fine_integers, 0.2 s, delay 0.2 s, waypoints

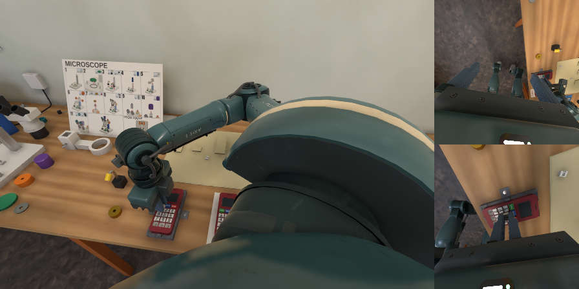R 330 -190 846, 1 0 -100, 37 -93 1, 9. L 471 96 1120, 0 0 -100, 0 -100 0, 110. Base. Head -57 43. Camera 75 -69 1286, 40 -61 -68, -84 -55 0
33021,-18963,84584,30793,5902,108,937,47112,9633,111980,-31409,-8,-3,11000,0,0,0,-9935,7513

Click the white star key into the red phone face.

32180,-15095,83472,30712,6758,56,694,47098,9634,111942,-31411,-11,-5,11000,14,-36,7,-9920,7500
